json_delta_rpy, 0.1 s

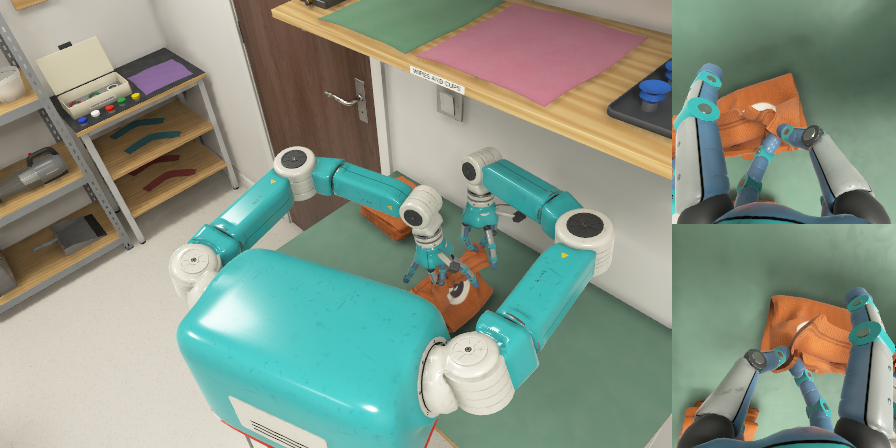R 488 -157 951, -15 -8 -99, -64 77 4, 0, tips 0 -1 122, 76 0 122, 0 12 122, -75 0 122. L 355 -110 949, -2 -20 -98, -99 -13 5, 0, tips 0 -1 121, 76 0 122, 0 -12 122, -83 0 119. Base. Camera -388 -381 1895, 60 42 -68, 46 -88 -14

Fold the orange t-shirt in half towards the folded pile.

{"right": {"position": {"x": 0.3, "y": -0.1, "z": -0.5}}, "base": {"forward": -0.6, "left": 0.2, "turn_left": -0.2}}
